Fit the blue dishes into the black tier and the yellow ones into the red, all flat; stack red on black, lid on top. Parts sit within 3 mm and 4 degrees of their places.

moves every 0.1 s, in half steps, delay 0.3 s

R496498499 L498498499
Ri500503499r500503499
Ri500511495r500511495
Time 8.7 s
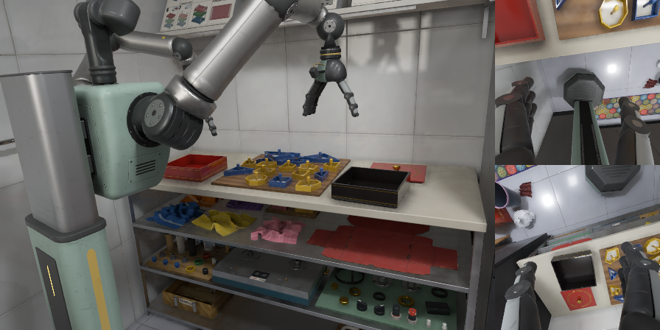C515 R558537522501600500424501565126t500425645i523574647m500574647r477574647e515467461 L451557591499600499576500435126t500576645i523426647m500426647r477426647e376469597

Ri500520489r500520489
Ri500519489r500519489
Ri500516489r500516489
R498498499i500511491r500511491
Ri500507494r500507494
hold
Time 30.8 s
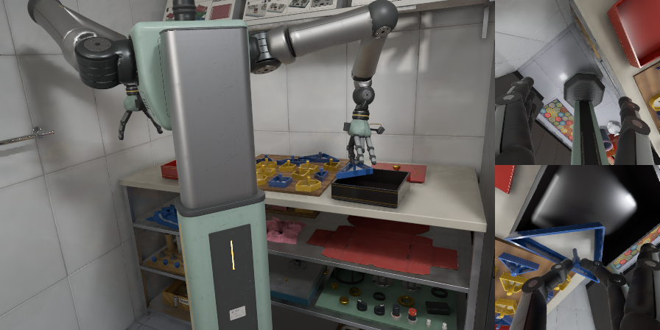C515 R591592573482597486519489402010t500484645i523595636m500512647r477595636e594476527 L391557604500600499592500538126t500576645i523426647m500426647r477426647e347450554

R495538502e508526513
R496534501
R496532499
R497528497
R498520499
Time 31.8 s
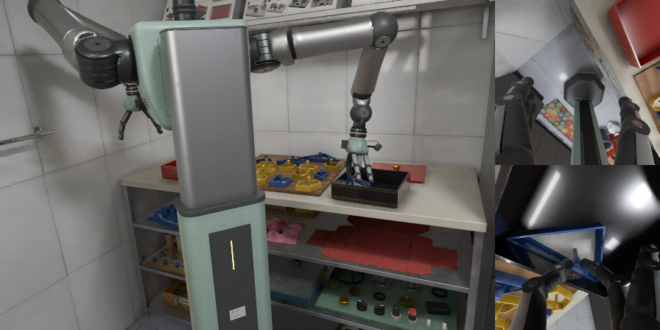C515 R589608574483598488519491402010t500484645i523595636m500512647r477595636e596483531 L391557604500600499592500538126t500576645i523426647m500426647r477426647e347450554

R498500499t500504498m500495498
R499502497t500501499m500498499
Rt500499500m500501500
R499496497
R499492497t500499500m500501500
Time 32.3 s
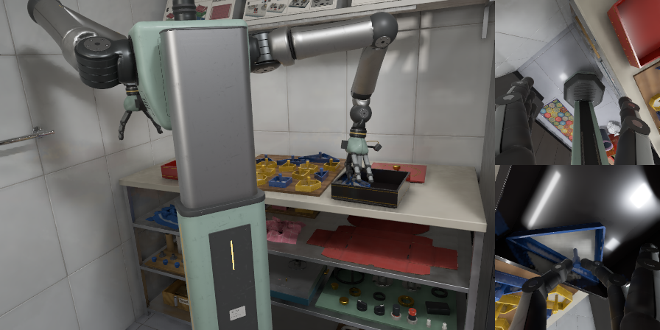C515 R589608574483598488519491402010t500484645i523595636m500512647r477595636e596483532 L391557604500600499592500538126t500576645i523426647m500426647r477426647e347450554

R499474497t500498500m500501500
R495454502t500496500m500503500e494484481
R482446521503494499500t500494500i500502498m500507500r500502498e496486488
R467448543503488499500t500496500i500505496r500505496e502490513
R449466571503482497500i500504496m500504499r500504496e509504546
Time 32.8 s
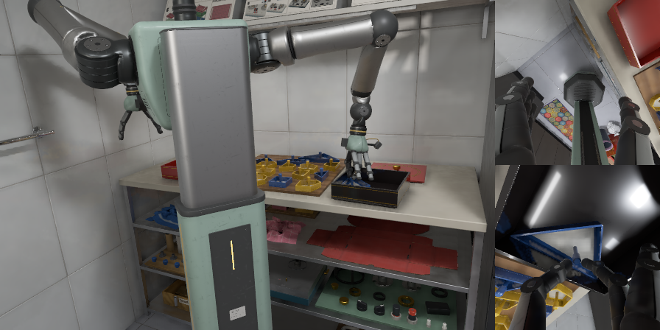C515 R589604574483598488519491402014t500482645i523595636m500514647r477595636e596482531 L391557604500600499592500538126t500576645i523426647m500426647r477426647e347450554

R435486591503478497500e513522575
R430496600504478495500i500505496r500505496
R428500604504476495500
R427500601504476495500
R427498603504476495500i500501499r500501499
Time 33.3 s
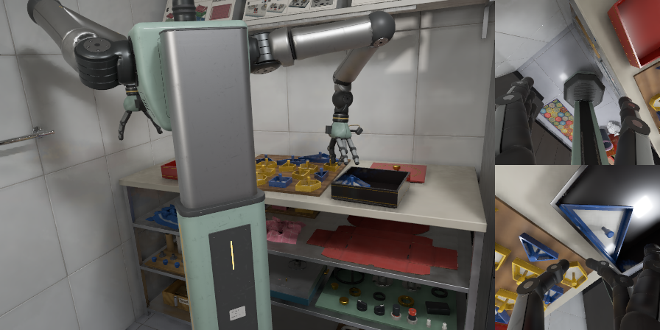C515 R575595595489599489535494406024t500478645i523599632m500520646r477599632e597483543 L391557604500600499592500538126t500576645i523426647m500426647r477426647e348450553

R427498601504476495500
R427500603504476495500
R427500601504476495500
R427498601504476495500
R427498601503476492500e438530612
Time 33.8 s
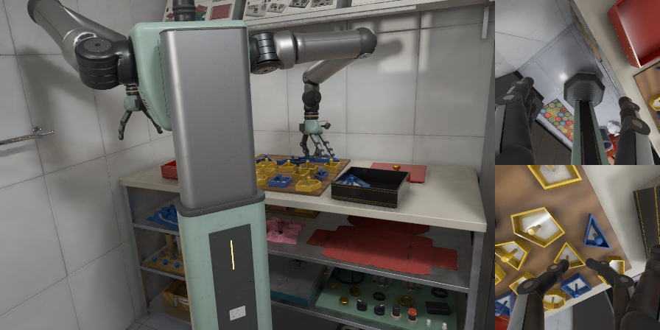C515 R558595621495599490553494416024t500478645i523602629m500520646r477602629e595490569 L391557604500600499592500538126t500576645i523426647m500426647r477426647e347450553

R427498601503476492500e426522610
R427498603502474494500e414516607
R429500598500474494500e407502598
R431500598502476494500e394480598
R433498597503478492500e385470590
